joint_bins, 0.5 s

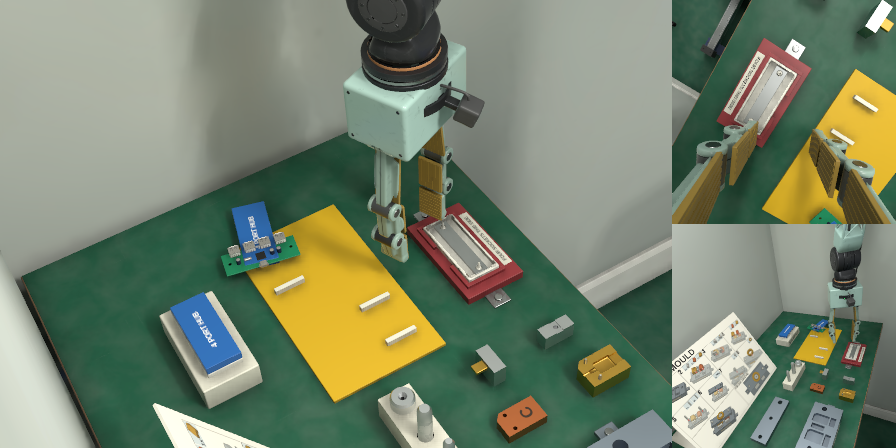R joints 56 42 120 0 19 11, 399 -544 70, -1 0 -100, 92 40 0, 70. Torso joints 155. Camera 836 198 996, -28 -62 -73, -87 49 -8

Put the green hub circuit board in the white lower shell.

125 135 106 132 142 62 107 128
